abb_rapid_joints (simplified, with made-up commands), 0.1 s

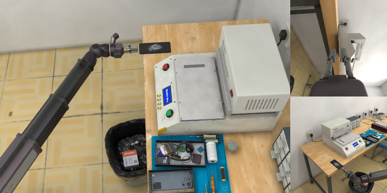R joints 28 207 207 -90 -63 0, 839 -613 751, -1 -100 0, 0 0 100, 14. Torso joints 251. Camera -315 -688 2067, 55 2 -84, -3 -100 -5
MoveAbsJ [27.9,207.0,207.0,-90.2,-62.5,-0.1], v10, fine, tool0;
g_MoveTo 14.0;
Set_torso [250.6];

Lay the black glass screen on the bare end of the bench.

Set_torso [256.7];
